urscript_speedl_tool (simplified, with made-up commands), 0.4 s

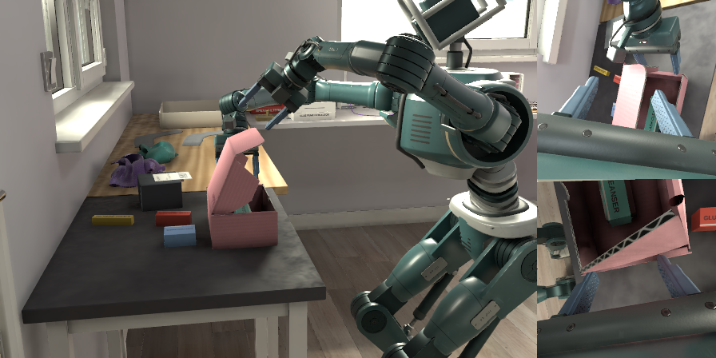R -82 391 1408, 6 90 -43, -99 0 -15, 80. L -30 206 1339, -66 67 34, 74 67 10, 74. Base. Camera 480, 0 26 96, 100 1 0

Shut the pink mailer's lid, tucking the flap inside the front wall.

right: speedl(in_tool([0.000, 0.000, 0.000, 0.00, 0.00, 0.00]), a=5)
right: rq_move(70)
left: speedl(in_tool([-0.025, -0.120, 0.065, -0.87, 0.09, -0.47]), a=5)
left: rq_move(84)
set_base([0.000, 0.000, 0.000])
